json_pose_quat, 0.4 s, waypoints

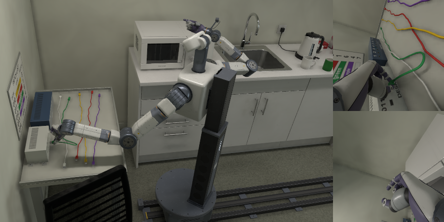R 341 -406 573, 62 69 37, 77 -63 -12, 14, tips 15 26 125, 16 67 125, 6 44 75, -10 40 66, -21 39 59. L 635 577 60, 40 34 -85, -67 74 -1, 2, tips 15 -33 124, 16 -57 125, 6 -45 63, -10 -43 56, -22 -42 51. Base. Camera -519 1539 1303, 36 -74 -57, -87 -49 8
{"right": {"position": [0.341, -0.406, 0.573], "rotation": [0.385, -0.525, -0.197, -0.733], "gripper": 0.014, "thumb": [0.015, 0.026, 0.125], "index": [0.016, 0.067, 0.125], "middle": [0.006, 0.044, 0.075], "ring": [-0.010, 0.040, 0.066], "little": [-0.021, 0.039, 0.059]}, "left": {"position": [0.635, 0.577, 0.060], "rotation": [0.257, -0.349, 0.896, 0.092], "gripper": 0.002, "thumb": [0.015, -0.033, 0.124], "index": [0.016, -0.057, 0.125], "middle": [0.006, -0.045, 0.063], "ring": [-0.010, -0.043, 0.056], "little": [-0.022, -0.042, 0.051]}, "base": [0.000, 0.000, 0.000]}

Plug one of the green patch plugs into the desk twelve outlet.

{"right": {"index": [0.015, 0.067, 0.125], "little": [-0.020, 0.039, 0.059]}, "left": {"position": [0.635, 0.577, 0.059], "rotation": [0.257, -0.350, 0.896, 0.093], "gripper": 0.001, "thumb": [0.017, -0.057, 0.115], "index": [0.020, -0.035, 0.116], "ring": [-0.010, -0.044, 0.055]}}
